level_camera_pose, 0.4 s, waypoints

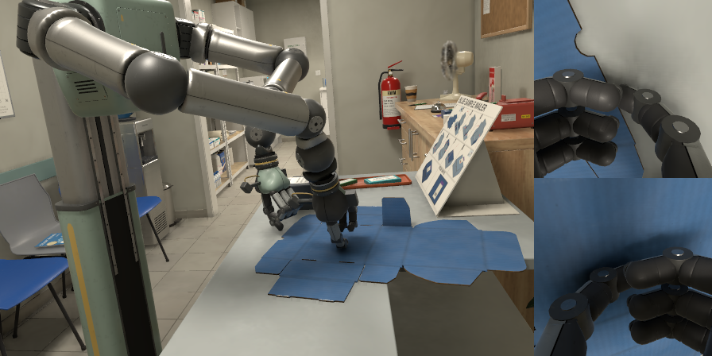R 131 378 946, 22 94 27, 33 -34 88, 0, tips 0 4 143, 23 11 109, 0 11 108, -23 11 108. L -7 369 1088, 10 99 -10, -66 14 73, 0, tips 0 0 145, 23 -11 108, 0 -11 108, -23 -11 108. Base. Camera 393, -2 22 97, 99 10 0
R533595487522594527533466588000t500500500i500500500m500500500r500500500 L498592522510599490434514573000t500500500i500500500m500500500r500500500 B500500500

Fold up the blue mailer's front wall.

R533596487522594527533467588000t500491505m500501501r500500501 L499595522510599490434514573000i500500501r500500501
